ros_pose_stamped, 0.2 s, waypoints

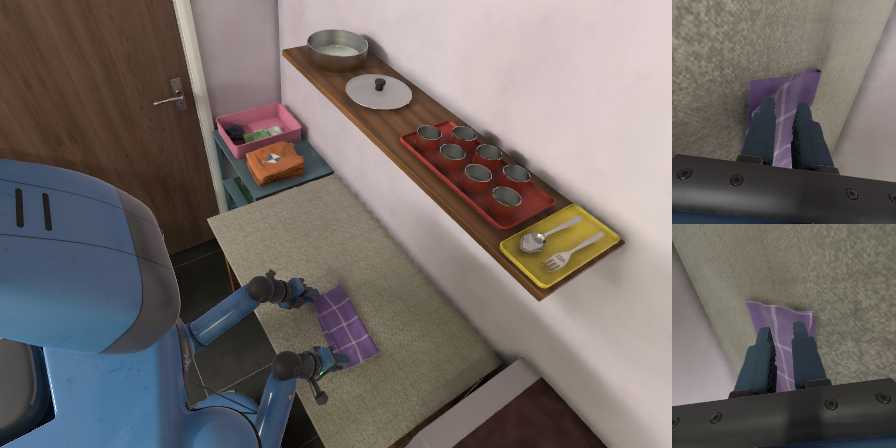R 451 -55 47, 74 -9 -67, -66 8 -74, 20. L 492 177 48, 74 -9 -67, 66 -8 75, 20. Base. Camera 127 -370 1147, 41 52 -75, 83 -55 7
right_pose: {position: {x: 0.4507, y: -0.0546, z: 0.0469}, orientation: {x: -0.607, y: 0.683, z: -0.304, w: 0.271}}
right_gripper: {position: 0.0199}
left_pose: {position: {x: 0.4923, y: 0.1765, z: 0.0480}, orientation: {x: 0.682, y: 0.606, z: 0.271, w: 0.305}}
left_gripper: {position: 0.0201}
base: {forward: 0.0000, left: 0.0000, turn_left: 0.000}

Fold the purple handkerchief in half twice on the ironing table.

right_pose: {position: {x: 0.4493, y: -0.0547, z: 0.0484}, orientation: {x: -0.607, y: 0.682, z: -0.305, w: 0.271}}
left_pose: {position: {x: 0.4910, y: 0.1770, z: 0.0484}, orientation: {x: 0.683, y: 0.607, z: 0.271, w: 0.304}}
base: {forward: -0.0001, left: 0.0000, turn_left: 0.000}
